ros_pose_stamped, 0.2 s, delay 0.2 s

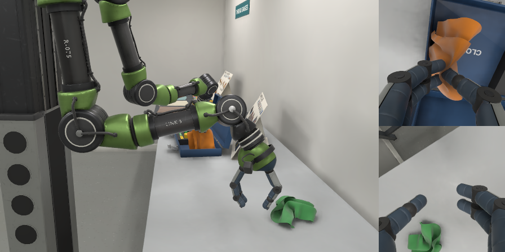R 514 -218 969, 0 0 -100, -94 35 0, 40, tips 0 -29 145, 12 28 147, -12 28 147. L 409 572 948, 0 0 -100, -22 98 0, 0, tips 0 8 145, 12 -4 146, -12 -5 147. Base. Camera 355 -984 1351, -1 97 -24, 100 1 1
right_pose: {position: {x: 0.5139, y: -0.2178, z: 0.9689}, orientation: {x: -0.570, y: 0.822, z: -0.002, w: 0.001}}
right_gripper: {position: 0.0398}
right_thumb: {thumb_x: 0.0000, thumb_y: -0.0291, thumb_z: 0.1454}
right_index: {index_x: 0.0115, index_y: 0.0277, index_z: 0.1467}
right_middle: {middle_x: -0.0115, middle_y: 0.0278, middle_z: 0.1467}
left_pose: {position: {x: 0.4087, y: 0.5723, z: 0.9482}, orientation: {x: 0.111, y: -0.994, z: 0.002, w: 0.002}}
left_gripper: {position: 0.0000}
left_thumb: {thumb_x: 0.0000, thumb_y: 0.0078, thumb_z: 0.1454}
left_index: {index_x: 0.0115, index_y: -0.0037, index_z: 0.1462}
left_middle: {middle_x: -0.0115, middle_y: -0.0047, middle_z: 0.1467}
base: {forward: 0.0000, left: 0.0000, turn_left: 0.000}

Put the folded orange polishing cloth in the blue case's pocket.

right_pose: {position: {x: 0.5139, y: -0.2177, z: 0.9689}, orientation: {x: -0.570, y: 0.822, z: -0.001, w: 0.001}}
right_gripper: {position: 0.0397}
right_thumb: {thumb_x: 0.0000, thumb_y: -0.0293, thumb_z: 0.1454}
right_index: {index_x: 0.0115, index_y: 0.0280, index_z: 0.1466}
right_middle: {middle_x: -0.0115, middle_y: 0.0280, middle_z: 0.1467}
left_pose: {position: {x: 0.4044, y: 0.6038, z: 0.9136}, orientation: {x: 0.125, y: -0.992, z: -0.002, w: 0.003}}
left_thumb: {thumb_x: 0.0000, thumb_y: -0.0141, thumb_z: 0.1333}
left_index: {index_x: 0.0115, index_y: 0.0122, index_z: 0.1381}
left_middle: {middle_x: -0.0115, middle_y: 0.0120, middle_z: 0.1380}
base: {forward: 0.0000, left: 0.0001, turn_left: 0.000}
